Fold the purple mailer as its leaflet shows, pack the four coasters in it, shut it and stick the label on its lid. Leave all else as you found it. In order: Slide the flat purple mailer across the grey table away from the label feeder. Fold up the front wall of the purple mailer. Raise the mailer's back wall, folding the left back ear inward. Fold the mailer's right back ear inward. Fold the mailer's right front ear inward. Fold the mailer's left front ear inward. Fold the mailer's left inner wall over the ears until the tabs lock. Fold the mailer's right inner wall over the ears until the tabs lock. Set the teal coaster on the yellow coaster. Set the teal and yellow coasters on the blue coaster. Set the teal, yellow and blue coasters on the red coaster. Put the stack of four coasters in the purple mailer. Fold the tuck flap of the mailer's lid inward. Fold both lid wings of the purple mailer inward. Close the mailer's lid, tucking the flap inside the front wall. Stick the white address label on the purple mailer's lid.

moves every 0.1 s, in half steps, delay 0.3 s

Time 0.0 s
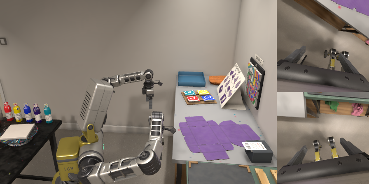C523 R518712530500600500512500401110e503671461 L512691635500600500512500401110e442653640

hold
R500498500 L500498500
R500490500e500490500 L500490500e500490500
R500478500e500478500 L500478500e500478500
R500468500e500468500 L500468500e500468500
R500462500e500462500 L500462500e500462500
R500454500e499456502 L500454500e501458498
R499448502e499456502 L500450500e502456497
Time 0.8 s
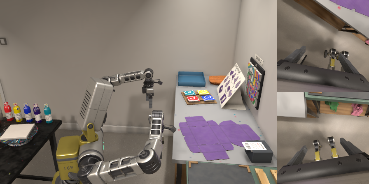C523 R518709530500600500512500401110e503667461 L512687635500600500512500401110e442648640

R500454500e499458502 L500454500e501458498
R500462500e500460500 L500460500e500460500
R500462500e500460500 L500462500e500460500
R500460500e500460500 L500460500e500460500
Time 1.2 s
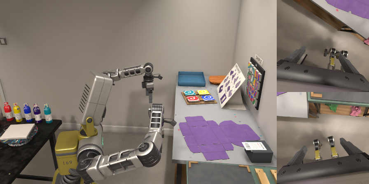C523 R518698530500600500512500401110e503657462 L512677635500600500512500401110e443639639

R500462500e500460500 L500460500e500460500
R500460500e500460500 L500460500e500460500
R500460500e500462500 L500462500e500460500
R500462500e501462498 L500464500e499462502
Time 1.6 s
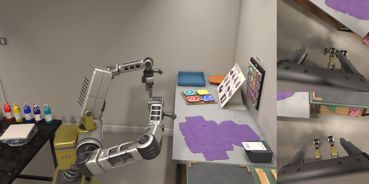C523 R518689530500600500512500401110e503648462 L512668635500600500512500401110e443630639

R500462500e500460500 L500462500e499460502
R501460498e500458500 L500458500e500458500
R500458500e500458500 L500458500e500458500
R500458500e500460500 L500460500e500460500
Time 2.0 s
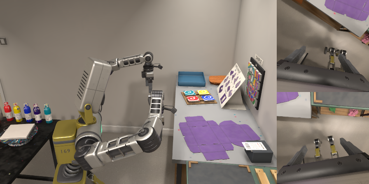C523 R518681530500600500512500401110e503639462 L512659635500600500512500401110e442621639

R500460500e500460500 L500462500e500460500
R500460500e500460500 L500460500e500460500
R500460500e500460500 L500458500e500460500
R500462500e500460500 L500460500e500460500
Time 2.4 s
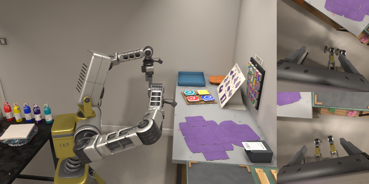C523 R518671530500600500512500401110e503630461 L512650635500600500512500401110e442612639

R500462500e500460500 L500462500e500460500
R500462500e500462500 L500462500e500460500
R500466500e501464498 L500466500e499462502
R500476500e501468498 L500476500e499468506
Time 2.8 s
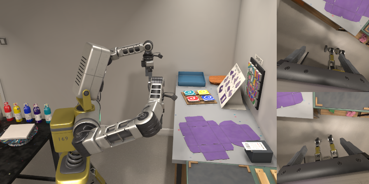C523 R518663530500600500512500401110e503621461 L512641635500600500512500401110e443603639

R500486500e501480498 L500488500e500482504
hold
hold
hold
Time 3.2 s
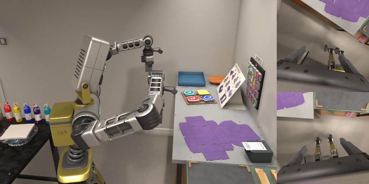C523 R518656530500600500512500401110e503614461 L512635635500600500512500401110e442596640

R500498500
hold
B500500501
B500500507
B500500517
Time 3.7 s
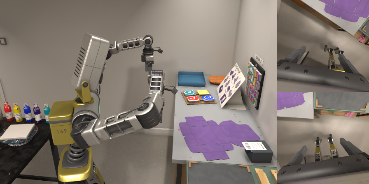C523 R518656530500600500512500401110e503615461 L512635635500600500512500401110e442597640

B500500527
L498500503 B500500536
R499500502 B500500544
B500500552
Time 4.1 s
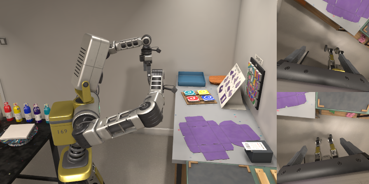C523 R518656535500600500517500401110e506615465 L507635639500600500517500401110e437597641

R499500502 B500500560
B500500566
L497498501 B500500571
R499498502 B500500574
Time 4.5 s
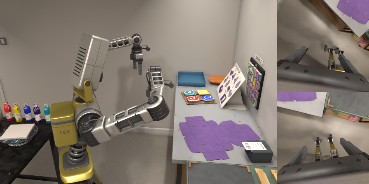C523 R515656551500600500532500405110e515615480 L489635652500600500532500405110e419597643

B500500577
B500500579
R500500500 L500500500 B500500579
B500500578
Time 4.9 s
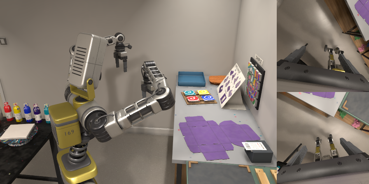C523 R508656573500600500553500415110e523614504 L459635665500600500553500415110e393597640

L500500500 B500500576
B500500572
B500500568
B500500562
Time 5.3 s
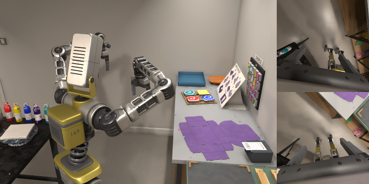C523 R495656594500600500572500430110e526614530 L425635672500600500572500430110e367597632

B500500555
R503500499 B500500548
L503500499 B500500540
B500500531
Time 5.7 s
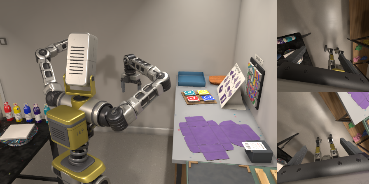C523 R481656607500600500584500445110e524615552 L397635670500600500584500445110e348597620

B500500521
R501500498 L502500501 B500500512
L503500502 B502500504
B507500500
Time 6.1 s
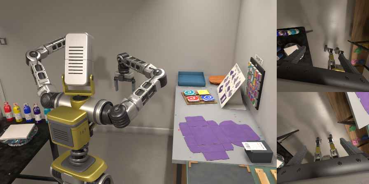C523 R473656613500600500589500454110e522615562 L383635668500600500589500454110e340597613

L502500501 B515500499
B524500500
B533500500
B540500501
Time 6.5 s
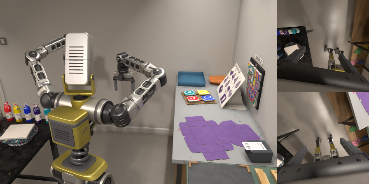C523 R474656616500600500589500454110e523615565 L384634670500600500589500455110e341597615

B547500501
B553500501
B558500500
B562500500
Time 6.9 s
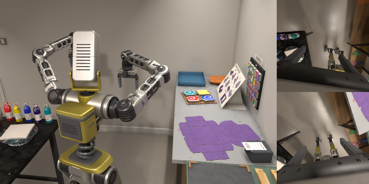C523 R481656631500600500589500455110e531615581 L392635685500600500589500455110e349597630

B565500501
B568500501
B569500501
B569500501
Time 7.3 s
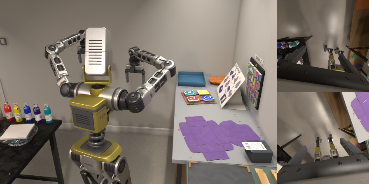C523 R494656656500600500589500455110e543615605 L404635710500600500589500455110e361597654

B567500501
B565500500
B562500500
B558500501
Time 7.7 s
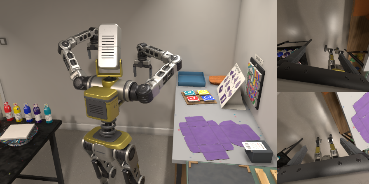C523 R507656683500600500589500455110e556615633 L417635737500600500589500455110e374597682

B553500501
B547500500
B540500500
B532500501
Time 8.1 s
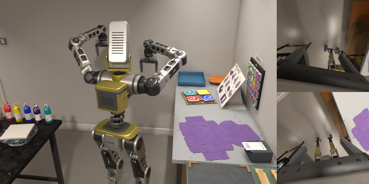C523 R519656707500600500589500455110e568615656 L429635760500600500589500455110e386597705

B524500501
B516500500
B508500499
B502500497
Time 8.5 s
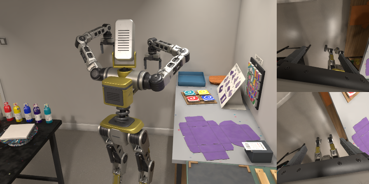C523 R525656720500600500589500455110e575615670 L435635774500600500590500456110e392597718

B499500491
B499500483
B500500474
R503500499 L504500500 B501500465
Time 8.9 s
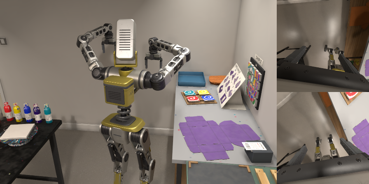C523 R527656721500600500589500454110e576615670 L438635776500600500589500454110e394597721

R503500499 B501500458
B500500451
B500500444
B500500438
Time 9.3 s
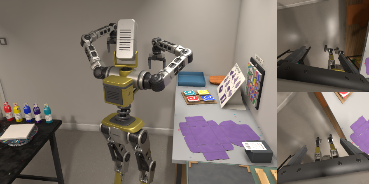C523 R536656715500600500584500445110e579615659 L452635778500600500584500446110e403596728

L502500501 B500500433
R501500498 B500500429
B500500426
B500500423
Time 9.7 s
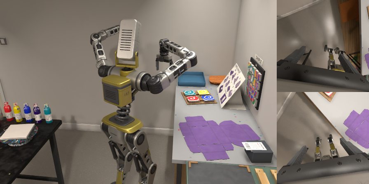C523 R549656702500600500572500431110e581615639 L479635779500600500572500431110e422596739

B500500420
B500500419
L501500498 B500500419
B500500419
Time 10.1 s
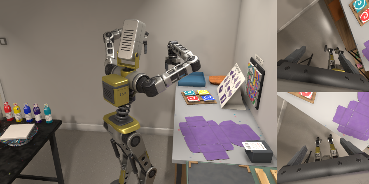C523 R562656681500600500554500416110e578615612 L513635774500600500554500416110e447596748

R500500500 B500500421
B500500424
B500500427
L499500502 B500500431
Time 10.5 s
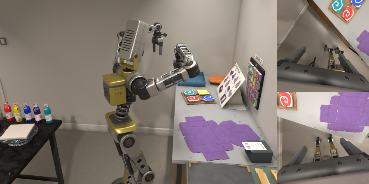C523 R570656657500600500531500405110e569615587 L545635759500600500531500405110e475596750

B500500436
B500500442
B500500448
L499500502 B500500455
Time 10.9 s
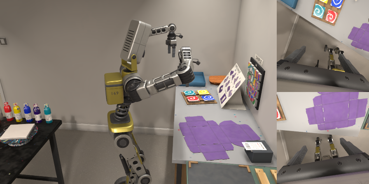C523 R572656636500600500510500401110e556615567 L569635740500600500510500401110e499596747

B500500462
R501500503 B500500470
L499500502 B500500478
B500500487
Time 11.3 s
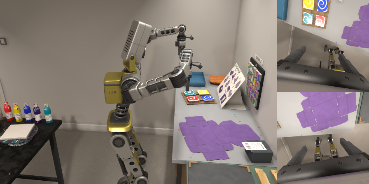C523 R571656621500600500496500400110e545615556 L583635725500600500496500400110e515596742

R499500502 L498500503
hold
hold
hold
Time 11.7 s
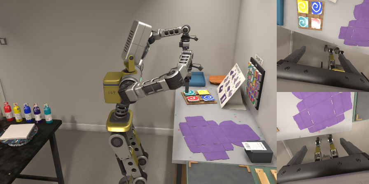C523 R570656617500600500491500400110e541615553 L587635721500600500492500400110e519597740

L499500497
hold
hold
hold
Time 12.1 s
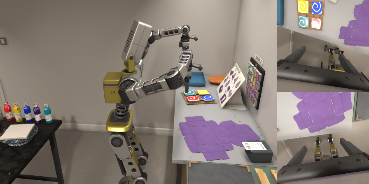C523 R570656617500600500492500400110e541615553 L586635721500600500492500400110e519597740

hold
L501504503498498499500
L501510503497492498500
L501518505493486496500
L500524507490482494500e483508518
L502532508485476494500e478510522
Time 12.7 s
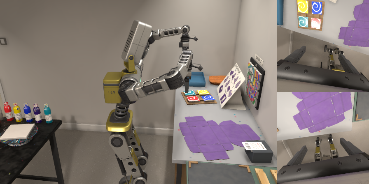C523 R570656617500600500492500400110e541615553 L586636721501600499494499400110e518597741

L503538507482470491500e475518527
L501546505477466491500e471526534
L501552503472462493500e466532538
L498556499466456494500e465538540
